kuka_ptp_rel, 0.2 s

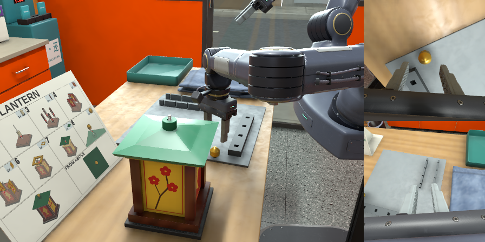R joints -19 -30 -18 139 133 -30 23, 351 -279 347, 71 2 -71, 3 -100 0, 24. L joints 29 74 62 106 92 -79 117, 436 88 86, 0 0 -100, 70 -71 0, 54. Torso joints 590. Base. Camera 480 995 582, 5 -89 -45, -100 -6 -1

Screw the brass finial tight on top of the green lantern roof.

R: PTP_REL {A1 0.00, A2 0.08, A3 -0.02, A4 -0.03, A5 -0.01, A6 0.04, A7 0.02}
L: PTP_REL {A1 0.02, A2 1.12, A3 -1.33, A4 -0.49, A5 -1.29, A6 1.02, A7 -0.01}
